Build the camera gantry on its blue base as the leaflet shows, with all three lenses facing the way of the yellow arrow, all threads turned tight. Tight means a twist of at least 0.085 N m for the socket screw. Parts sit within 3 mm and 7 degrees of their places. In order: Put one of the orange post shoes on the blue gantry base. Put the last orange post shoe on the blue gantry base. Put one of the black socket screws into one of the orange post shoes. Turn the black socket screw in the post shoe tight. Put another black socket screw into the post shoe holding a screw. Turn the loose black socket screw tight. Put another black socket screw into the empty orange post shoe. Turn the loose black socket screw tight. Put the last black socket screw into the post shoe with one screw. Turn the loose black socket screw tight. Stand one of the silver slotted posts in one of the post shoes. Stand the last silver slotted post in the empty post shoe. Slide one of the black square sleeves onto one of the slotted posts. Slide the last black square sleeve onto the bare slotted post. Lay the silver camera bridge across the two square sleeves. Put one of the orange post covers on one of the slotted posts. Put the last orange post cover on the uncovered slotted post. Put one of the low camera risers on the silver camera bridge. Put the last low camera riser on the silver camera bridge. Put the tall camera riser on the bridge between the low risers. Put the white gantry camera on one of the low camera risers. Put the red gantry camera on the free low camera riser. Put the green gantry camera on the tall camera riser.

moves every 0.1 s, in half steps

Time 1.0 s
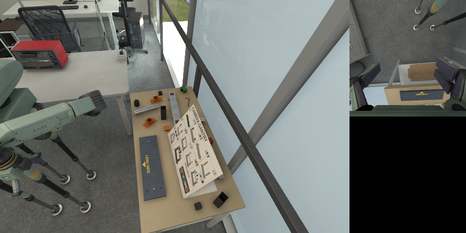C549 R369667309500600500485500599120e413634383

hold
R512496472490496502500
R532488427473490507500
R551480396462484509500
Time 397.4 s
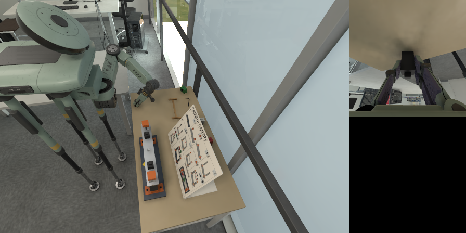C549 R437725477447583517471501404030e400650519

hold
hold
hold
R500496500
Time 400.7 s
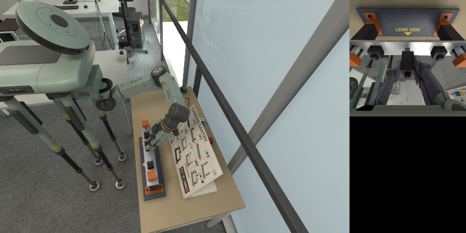C549 R476679357446583488521500402029e485645450

hold
R500502500
R501504502
R501506502
R501508502498500501500
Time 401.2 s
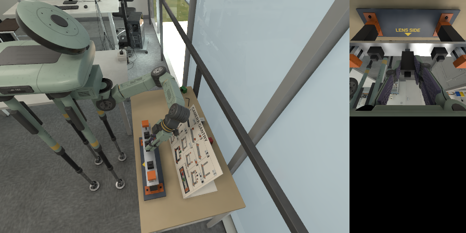C549 R476679357446583488521500402029e485645450

R500510500
R500510500
R500510500
R500510500
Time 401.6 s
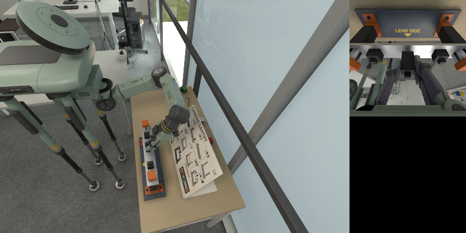C549 R476682357445583488521500402029e485647450

R500510500
R500508500
R500508500
R500510500
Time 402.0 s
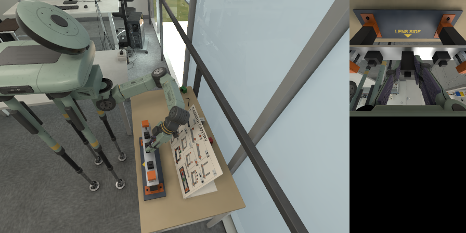C549 R476684357445583488521500402029e485648451

R500508500
R500498500
hold
R500498500
hold
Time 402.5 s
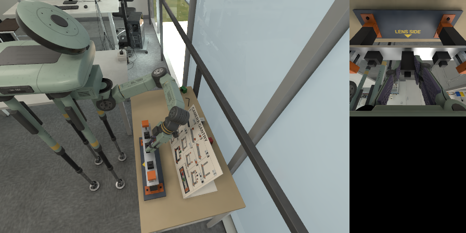C549 R476683357445583488521500402029e485648451

hold
hold
R500498500500500500513
hold
R500498500
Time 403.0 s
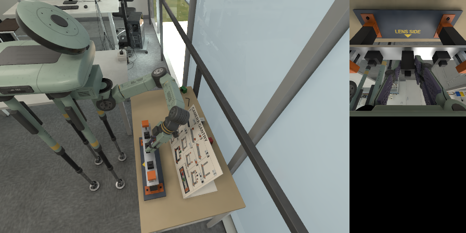C549 R476683357445583488521500402033e485647451

hold
hold
hold
R506490501
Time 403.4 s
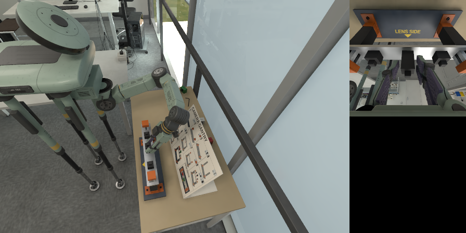C549 R476683357445583488521500402042e485647451

R518472505
R527456518502498499500
R527444542508492497500
R518450571511486495500
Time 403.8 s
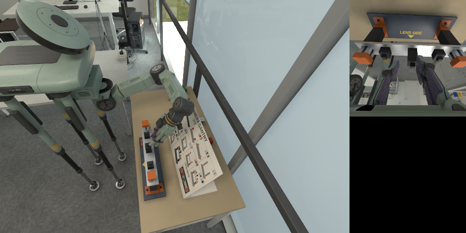C549 R481673364447584488525503403042e483643452

R503478598514480492500
R494508614517476493534
R497520617519472492500
R504526614520470491500e448506597
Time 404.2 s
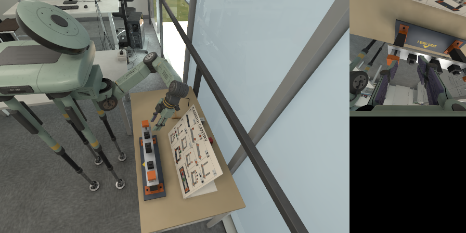C549 R480674389455589489544512411052e472637473

R510532612520468491500e454524588
R521536610519466489500e447514581
R532538605519466489500e441498568
R541542601521464488500e444496556
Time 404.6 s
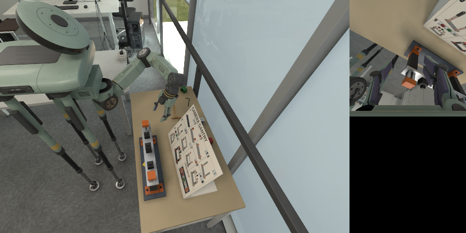C549 R485682413465593491567519428076e460640491

R553544593518462487500
R566544583517462486500
R579544574517460486500
R587542561514460485500
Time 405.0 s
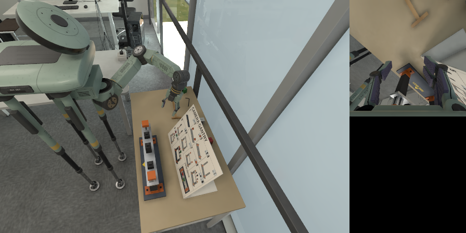C549 R500692430475597494587519454076e452639498

R596542550513462484500
R605542541511462485500
R607540528510462486500
R612542517509462484500e544516469
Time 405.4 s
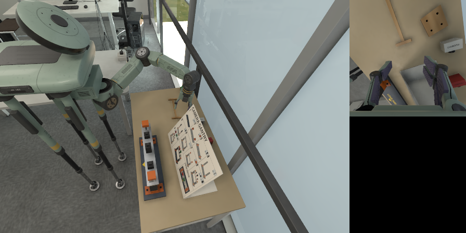C549 R522701439486599497598513483076e456640495

R612542507509464484500e551524464
R615542500507466485500
R613544494504470485500
R600548489504474485500
